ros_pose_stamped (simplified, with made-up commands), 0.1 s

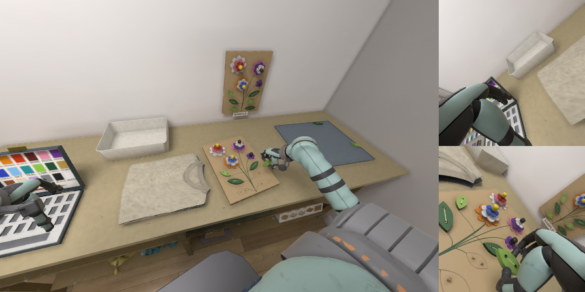R 353 -456 93, 0 0 -100, 100 -2 0, 11, tips 14 22 91, 14 55 92, 6 38 53. L 419 206 253, 0 0 -100, -100 0 0, 81, tips 13 10 103, 18 -89 104, 3 -90 105. Base. Head -30 40. Camera 113 -43 606, 60 -38 -70, -50 -87 5
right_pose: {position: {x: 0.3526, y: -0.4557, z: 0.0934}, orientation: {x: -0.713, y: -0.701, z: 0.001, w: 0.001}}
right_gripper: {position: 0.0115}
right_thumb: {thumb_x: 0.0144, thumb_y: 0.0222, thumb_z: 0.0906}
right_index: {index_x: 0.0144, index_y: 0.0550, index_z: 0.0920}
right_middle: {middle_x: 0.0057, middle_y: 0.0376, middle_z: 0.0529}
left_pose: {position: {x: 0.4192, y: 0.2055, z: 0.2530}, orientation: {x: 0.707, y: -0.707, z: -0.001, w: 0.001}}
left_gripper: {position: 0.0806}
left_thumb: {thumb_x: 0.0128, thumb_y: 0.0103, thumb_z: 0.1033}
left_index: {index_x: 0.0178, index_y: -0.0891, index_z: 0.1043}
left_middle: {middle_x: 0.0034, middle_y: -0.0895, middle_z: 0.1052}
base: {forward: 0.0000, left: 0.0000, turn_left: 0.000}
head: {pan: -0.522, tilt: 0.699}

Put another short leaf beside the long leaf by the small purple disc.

right_pose: {position: {x: 0.3576, y: -0.4381, z: 0.0866}, orientation: {x: -0.669, y: -0.743, z: 0.002, w: 0.001}}
right_gripper: {position: 0.0000}
right_thumb: {thumb_x: 0.0147, thumb_y: 0.0254, thumb_z: 0.0892}
right_index: {index_x: 0.0157, index_y: 0.0497, index_z: 0.0901}
right_middle: {middle_x: 0.0057, middle_y: 0.0371, middle_z: 0.0536}
left_pose: {position: {x: 0.4193, y: 0.2055, z: 0.2529}, orientation: {x: 0.707, y: -0.707, z: -0.001, w: 0.001}}
base: {forward: 0.0001, left: 0.0002, turn_left: 0.000}
